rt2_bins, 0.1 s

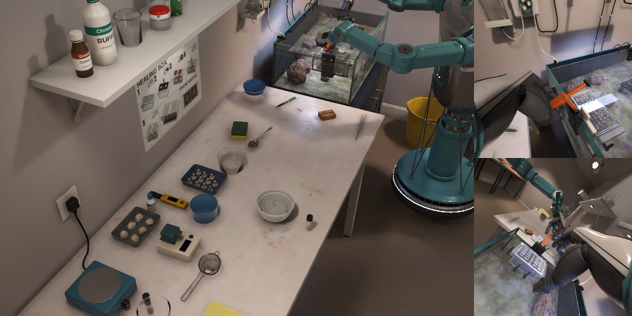R 588 -220 253, 12 33 -93, 30 88 35, 88, tips 15 -5 124, 21 98 125, 4 99 125. L 669 10 211, -19 -54 -82, -94 33 0, 17, tips 15 -24 124, 15 -69 125, 6 -44 74. Base. Camera 771 2164 1288, 12 -77 -63, -99 -14 -2

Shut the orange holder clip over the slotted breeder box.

0 128 128 128 128 128 128 20 128 128 128 128 128 128 128 128 128 128 128 128 128 128 128 228 128 128 128 128 128 128 128 128 128 128 128 128
